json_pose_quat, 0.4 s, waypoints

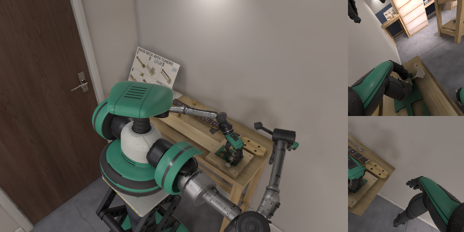R 421 -424 1105, 1 0 -100, 100 0 1, 96, tips 15 -12 123, 21 106 124, 4 106 125, -13 107 122, -28 104 102. L 432 -226 905, -14 -9 -99, 1 100 -9, 22, tips 14 -29 124, 24 -66 126, 7 -67 125, -10 -43 56, -22 -42 50. Base. Camera -363 -555 1890, 55 52 -65, 68 -73 0
{"right": {"position": [0.421, -0.424, 1.105], "rotation": [0.002, 0.707, 0.707, 0.001], "gripper": 0.096, "thumb": [0.015, -0.012, 0.123], "index": [0.021, 0.106, 0.124], "middle": [0.004, 0.106, 0.125], "ring": [-0.013, 0.107, 0.122], "little": [-0.028, 0.104, 0.102]}, "left": {"position": [0.432, -0.226, 0.905], "rotation": [0.072, -0.006, -0.996, 0.045], "gripper": 0.022, "thumb": [0.014, -0.029, 0.124], "index": [0.024, -0.066, 0.126], "middle": [0.007, -0.067, 0.125], "ring": [-0.010, -0.043, 0.056], "little": [-0.022, -0.042, 0.050]}, "base": [0.000, 0.000, 0.000]}

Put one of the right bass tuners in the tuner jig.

{"right": {"position": [0.421, -0.423, 1.106], "rotation": [0.003, 0.707, 0.707, 0.001]}, "left": {"position": [0.430, -0.228, 0.900], "rotation": [0.024, -0.001, -1.000, -0.005], "gripper": 0.007, "thumb": [0.018, -0.055, 0.114], "index": [0.022, -0.051, 0.121], "middle": [0.005, -0.052, 0.120], "ring": [-0.011, -0.043, 0.056], "little": [-0.021, -0.041, 0.051]}, "base": [0.000, 0.000, 0.001]}
